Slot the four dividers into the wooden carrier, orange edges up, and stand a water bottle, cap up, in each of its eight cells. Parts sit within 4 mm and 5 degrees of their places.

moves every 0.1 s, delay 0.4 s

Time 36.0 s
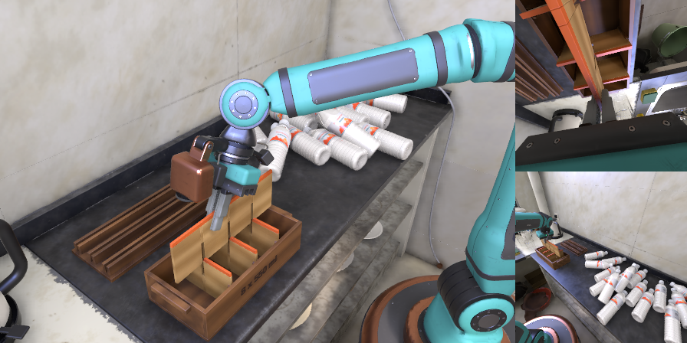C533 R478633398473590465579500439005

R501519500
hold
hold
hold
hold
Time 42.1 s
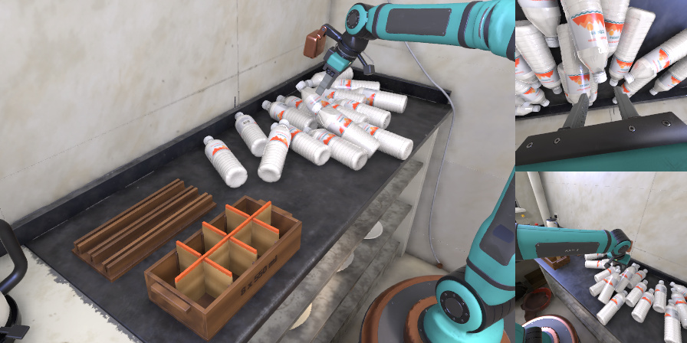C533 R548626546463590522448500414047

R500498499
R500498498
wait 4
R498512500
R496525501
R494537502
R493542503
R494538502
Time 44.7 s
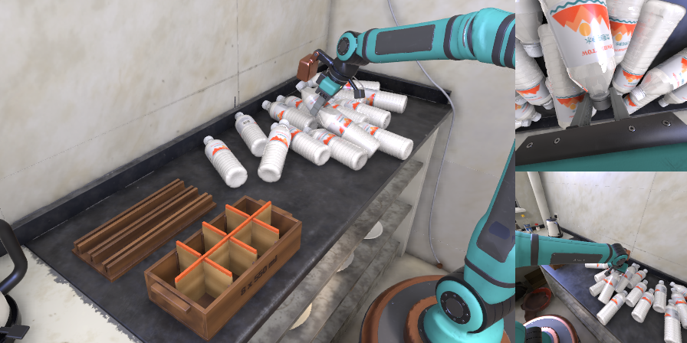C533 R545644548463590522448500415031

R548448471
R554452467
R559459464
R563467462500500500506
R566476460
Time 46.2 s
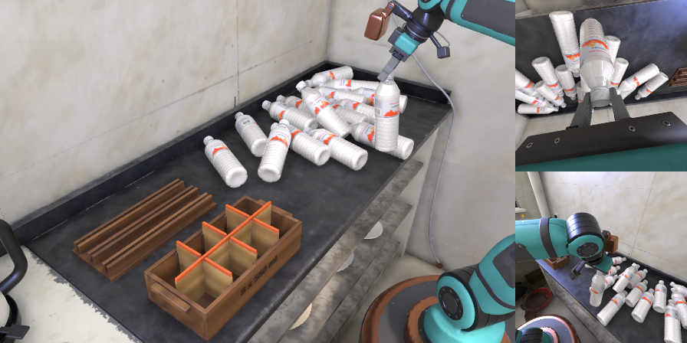C533 R582603517463590522449500414031

R461482437500498501500
R462490438
R463494440500498501500
R464496441
R465497441500498500500
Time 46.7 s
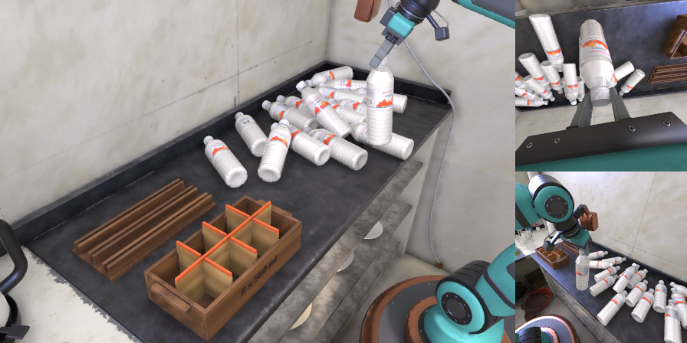C533 R569588496463590522450500413031

R464497442499498500500
R464498442499498500500
R464497442499498500500
R464498441500498500500
R463497440500498500500
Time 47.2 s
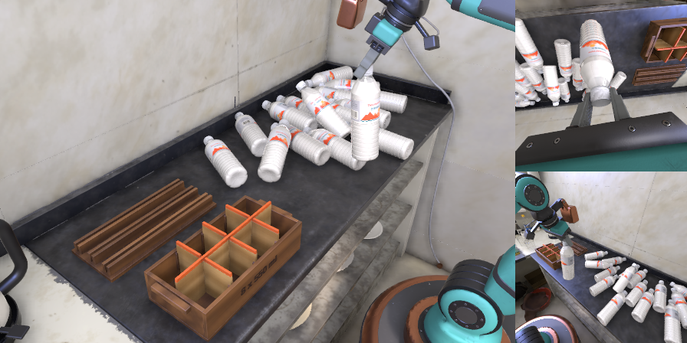C533 R555586474462590522452501413031

R462498438
R460498436499498500500
R459498433499498500500
R457498431499497500500
R457498429
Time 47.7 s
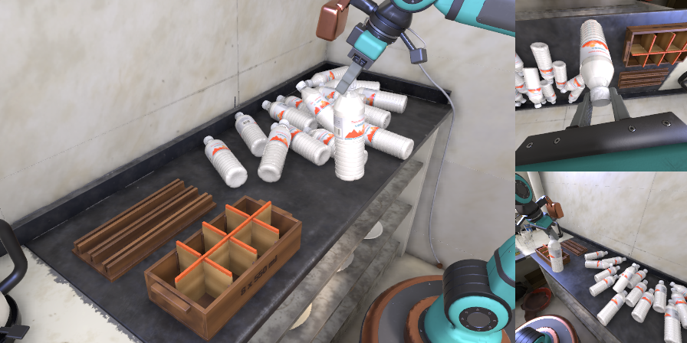C533 R542586453462590521453501412031

R456498429
R456498429500498500500
R454498431500498500500
R451498434500498500500
R445498441500498500500
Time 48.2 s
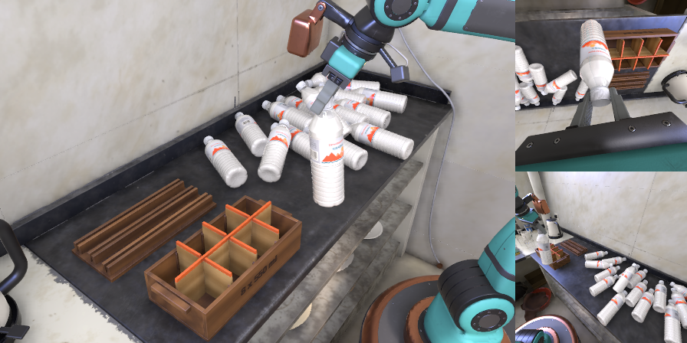C533 R526586429461590519455500411031

R438499449
R431500460
R426500470
R423500479
R421499484
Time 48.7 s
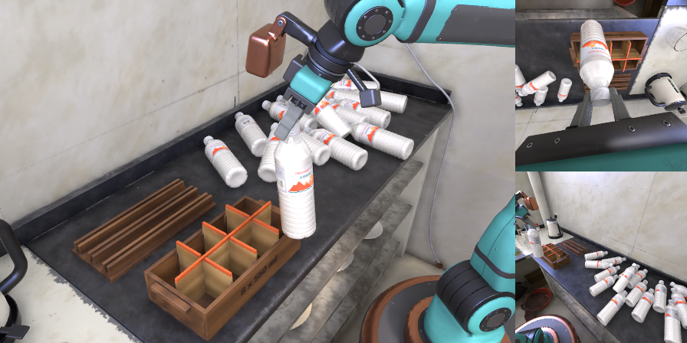C533 R508586405461590519457500410031

R421499487
R425499489
R434499491
R449499493
R469498496
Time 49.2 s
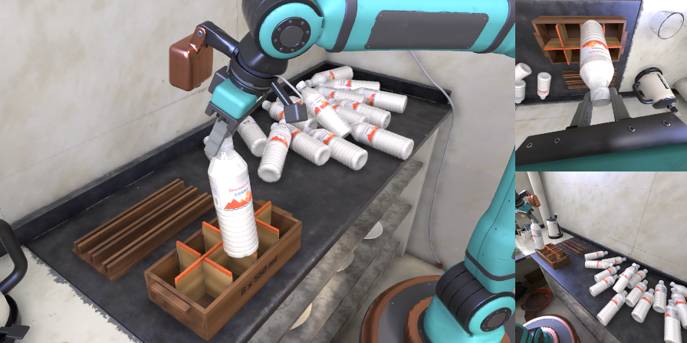C533 R480587395461590518458500409031

hold
hold
R500497500
hold
hold
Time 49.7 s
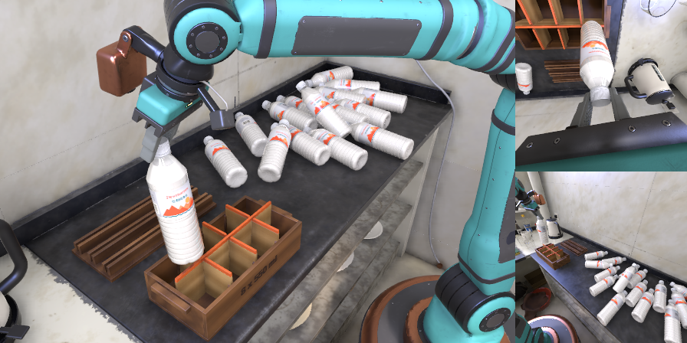C533 R458588392461590519458500409031

hold
hold
R503496501
R503496502
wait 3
R503502500502500506500
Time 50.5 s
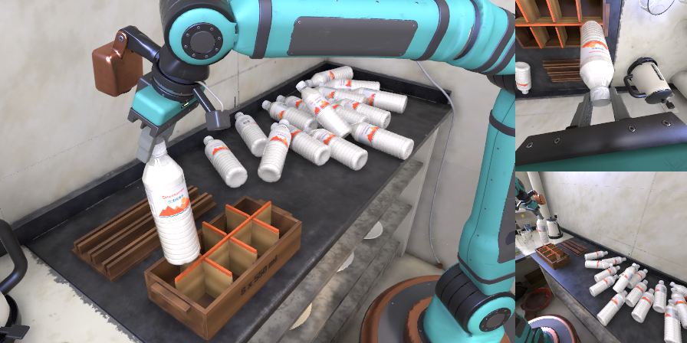C533 R457587392461590519458500409031

R505508500505500512500
R506517499505500513500
R505526499504499509500
R503538500502499505500
R501549500
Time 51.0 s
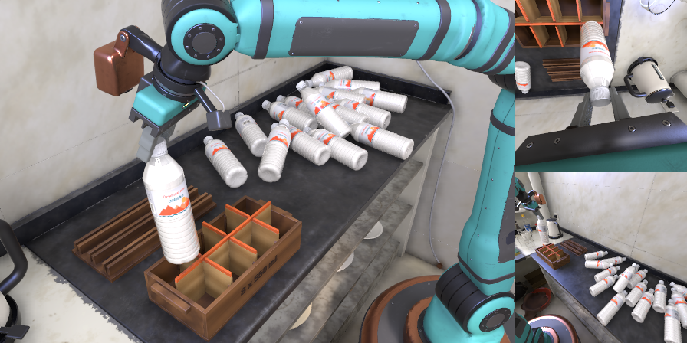C533 R457588392459589519457500409031

R502554500
R503552500
R502544500
R503532501
R503518501
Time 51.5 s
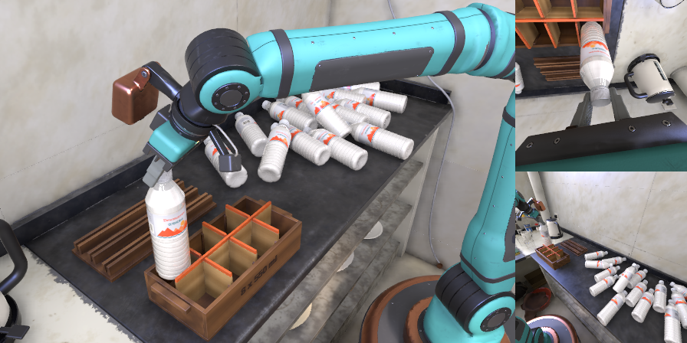C533 R458601392450583523458499409031

R503508500
R502501500
hold
hold
R501500501500500500519
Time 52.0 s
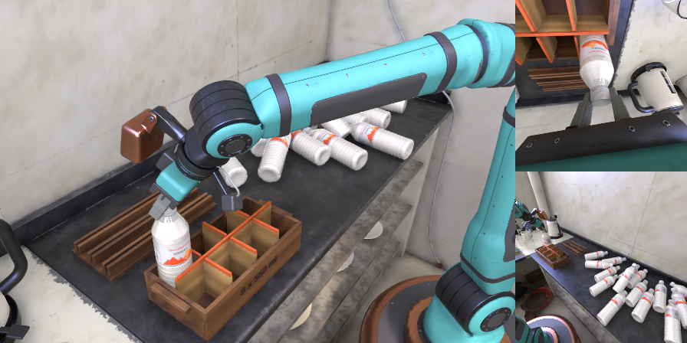C533 R458616392450583523458500409031

hold
hold
hold
R502496500
R504482499
R507465500500500500497
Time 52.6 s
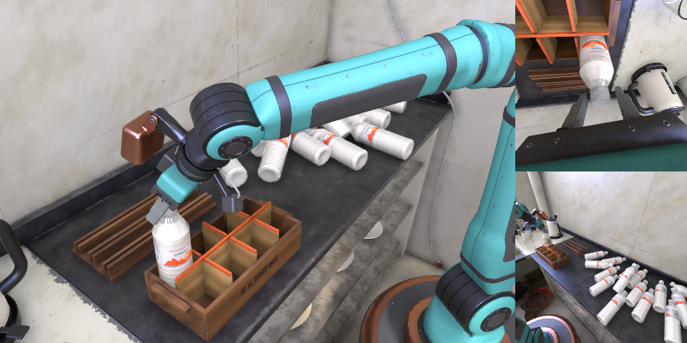C533 R458616392450583523458500409050

R513450508500501500500
R519444521500502500500
R526457542500503499500
R530476562500503499500
R533493576499504499500
